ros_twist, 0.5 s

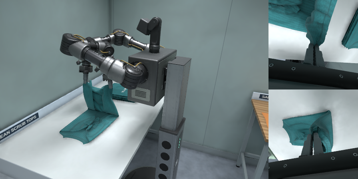R 559 47 1070, -3 20 -98, 13 -97 -20, 5. L 349 26 1071, 3 -20 -98, 13 -97 21, 3. Base. Camera -381 1116 1598, 41 -83 -39, -89 -46 3

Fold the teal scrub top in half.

right_twist: {linear: {x: 0.001, y: -0.083, z: 0.000}, angular: {x: 0.00, y: 0.00, z: -0.14}}
right_gripper: {position: 0.007}
left_twist: {linear: {x: 0.002, y: -0.051, z: 0.001}, angular: {x: 0.00, y: 0.00, z: -0.16}}
left_gripper: {position: 0.005}
cmd_vel: {linear: {x: 0.000, y: 0.000}, angular: {z: 0.166}}
